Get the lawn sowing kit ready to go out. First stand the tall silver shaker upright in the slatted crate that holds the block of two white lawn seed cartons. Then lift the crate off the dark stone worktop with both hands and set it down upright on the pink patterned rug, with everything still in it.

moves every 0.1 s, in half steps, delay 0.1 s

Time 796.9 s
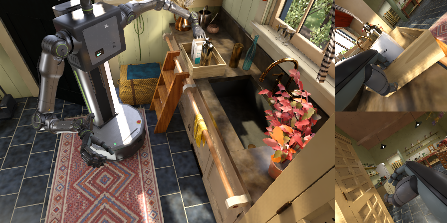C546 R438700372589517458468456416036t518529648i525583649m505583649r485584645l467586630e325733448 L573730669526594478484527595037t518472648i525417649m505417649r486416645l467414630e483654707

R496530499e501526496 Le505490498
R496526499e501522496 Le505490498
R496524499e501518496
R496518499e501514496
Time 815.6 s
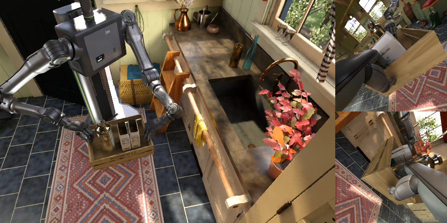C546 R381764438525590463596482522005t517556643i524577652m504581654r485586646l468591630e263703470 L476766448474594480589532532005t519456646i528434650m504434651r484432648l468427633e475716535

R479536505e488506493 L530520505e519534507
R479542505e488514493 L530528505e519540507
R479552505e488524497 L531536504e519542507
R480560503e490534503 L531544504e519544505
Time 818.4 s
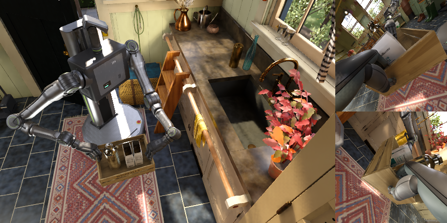C546 R381820438525590463596482522005t517556643i524577652m504581654r485586646l468591630e264760472 L476822448474594480589532532005t519456646i528434650m504434651r484432648l468427633e476771535

R480548503e487520495 L531534504e518546509
R480548503e487520495 L531534504e518546509
R479548505e487520495 L533534504e516546508
R479550505e486524497 L533536504e518548509
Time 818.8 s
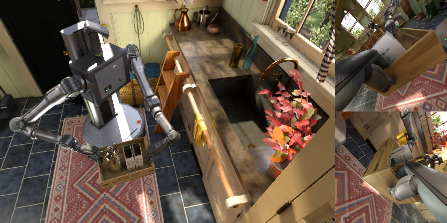C546 R381829438525590463596482522005t517556643i524577652m504581654r485586646l468591630e264768472 L476831448474594480589532532005t519456646i528434650m504434651r484432648l468427633e476779535

R480550503e486524497 L533536504e516548508
R480548503e487522495 L531534504e516548508
R480542503e485512488 L531528504e516548508
R480532503e483502483 L531518504e515546510
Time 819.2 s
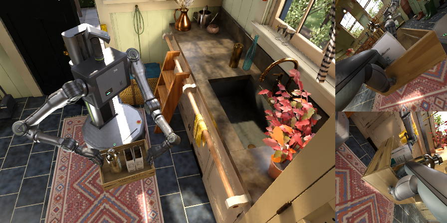C546 R381837438525590463596482522005t517556643i524577652m504581654r485586646l468591630e264777472 L476839448474594480589532532005t519456646i528434650m504434651r484432648l468427633e476787535

R480522503e484492485 L531508504e516532508
R480512503e487484490 Le516516508
hold
hold
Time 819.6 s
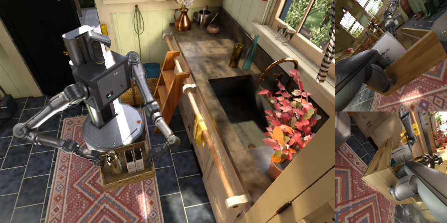C546 R381841438525590464596482522005t517556643i524577652m504581654r485586646l468591630e263781470 L476843448474594480589532532005t519456646i528434650m504434651r484432648l468427633e476794535

hold
R480506503 L531492504
R480510503e488484497 L531496504e518506509
R480518503e489490496 L531504504e518514509
R480528503e487500495 L531514504e518526509
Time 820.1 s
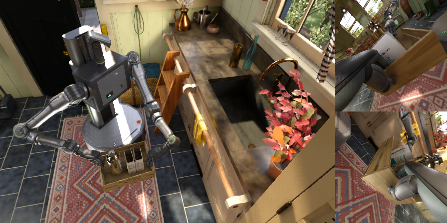C546 R381842439525590463596482522005t517556643i524577652m504581654r485586646l468591630e263781470 L476844448474594480589532532005t519456646i528435650m504434651r484432648l468427633e476794535

R480538501e487510495 L531524504e518534509
R480546501e488518497 L531532504e518542509
R480554501e488528502 L531540504e518544509
R480560503e491534507 L531546504e519544507
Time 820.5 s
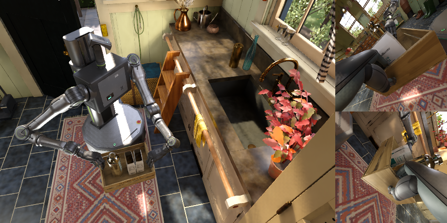C546 R381847438525590463596482522005t517556643i524577652m504581654r485586646l468591630e263787470 L476849448474594480589532532005t519456646i528434650m504434651r484432648l468427633e476799535

R480556503e490530504 L531542504e519544507
R480552503e487526499 L533536504e518544509
R480548503e486522497 L533532504e518546509
R480550503e488524497 L533536504e516546508
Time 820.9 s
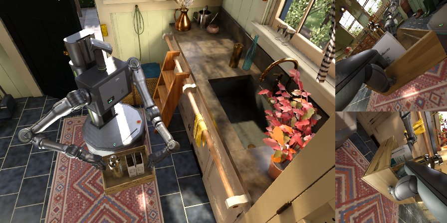C546 R381857438525590463596482522005t517556643i524577652m504581654r485586646l468591630e264797472 L476859448474594480589532532005t519456646i528434650m504434651r484432648l468427633e476807535

R480548503e486522497 L532536502e516546508
R480546503e487520495 L532534502e516546508
R480546503e486518492 L532530502e516546508
R480550503e486522497 L531534504e516548508
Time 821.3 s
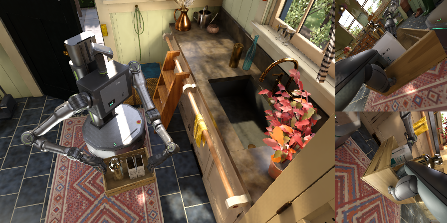C546 R381865439525590463596482522005t517556643i524577652m504581654r485586646l468591630e264805472 L476867448474594480589532532005t519456646i528434650m504434651r484432648l468427633e476815535

R480550503e486524497 L531536504e516548508
R480550501e486524497 L531536504e516548508
R480548501e486522497 L531534504e516548508
R480548501e488522497 L532534502e516546508
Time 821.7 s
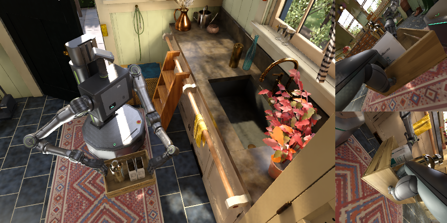C546 R381874439525590463596482522005t517556643i524577652m504581654r485586646l468591630e264814472 L476876448474594480589532532005t519456646i528434650m504434651r484432648l468427633e476824535

R480546503e487518495 L532532502e516546508
R480546503e485520494 L532532502e516548508
R480550503e486524497 L533536504e516550508
R480552503e488526497 L533538504e516550508
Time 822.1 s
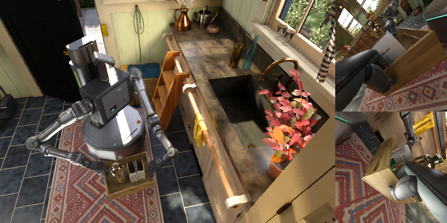C546 R381882438525590463596482522005t517556643i524577652m504581654r485586646l468591630e264822471 L476884448474594480589532532005t519456646i528434650m504434651r484432648l468427633e476832535

R480550503e486524497 L533538504e515550510
R480548501e487522495 L532534502e516548508
R480546501e487520495 L532532502e516548508
R480550501e487524499 L532536502e516546508
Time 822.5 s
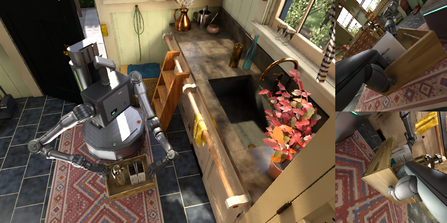C546 R381891439525590463596482522005t517556643i524577652m504581654r485586646l468591630e264830471 L476893448474594480589532532005t519456646i528434650m504434651r484432648l468427633e476841535

R480548503e486522499 L531534504e516548508
R480550503e487524499 L531536504e516548508
R480546503e487520495 L532532502e515548510
R480550501e486522497 L532536502e516548508
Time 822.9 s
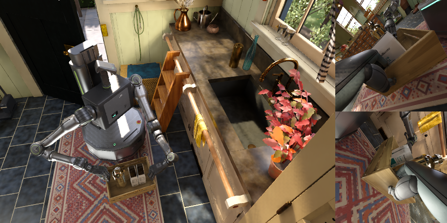C546 R381899439525590463596482522005t517556643i524577652m504581654r485586646l468591630e264839472 L476901448474594480589532532005t519456646i528434650m504434651r484432648l468427633e476849535

R480548501e487520495 L532534502e516548508
R480548501e486522497 L532534502e515548510
R480546503e486520497 L532532502e515548510
R480548503e486522499 L532534502e515548510
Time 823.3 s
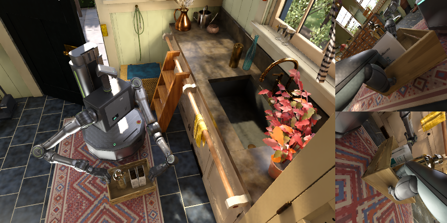C546 R381907439525590463596482522005t517556643i524577652m504581654r485586646l468591630e264847471 L476909448474594480589532532005t519456646i528434650m504434651r484432648l468427633e476857535

R480548503e486522497 L532534502e515548510
R480546501e485520494 L532532502e515550510
R480540501e484512487 L532526502e515550510
R480532501e484502485 L532518502e515544510
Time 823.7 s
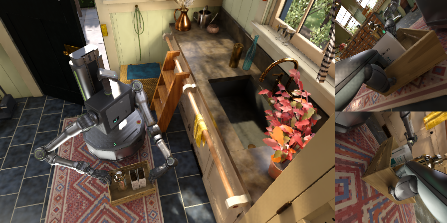C546 R381915439525590463596482522005t517556643i524577652m504581654r485586646l468591630e264855471 L476917448474594480589532532005t519456646i528434650m504434651r484432648l468427633e476865535

R480522501e485492490 L532508502e515532510
hold
hold
hold
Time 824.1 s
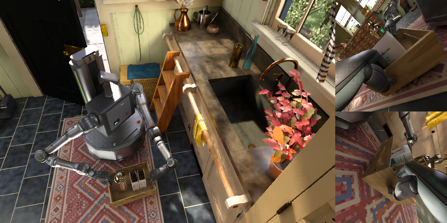C546 R381919439525590463596482522005t517556643i524577652m504581654r485586646l468591630e263859469 L476921448474594480589532532005t519456646i528434650m504434651r484432648l468427633e476871535

R480512503 L531498504
R480522503 L531508504
R480530501 L531516504
R480530501 L532518502
